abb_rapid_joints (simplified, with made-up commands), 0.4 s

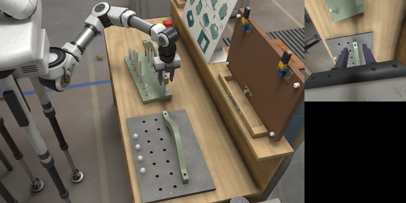R joints -50 110 82 104 69 93 31, 712 -43 226, 0 0 -100, 100 5 0, 40. Torso joints 631. Camera 448 -966 1079, 15 68 -72, 98 -21 0
MoveAbsJ [-49.9,110.2,82.0,103.8,68.6,92.8,31.3], v10, fine, tool0;
g_MoveTo 39.9;
Set_torso [631.2];

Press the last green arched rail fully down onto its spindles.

MoveAbsJ [-36.6,110.4,85.3,102.2,69.4,89.9,22.2], v300, fine, tool0;
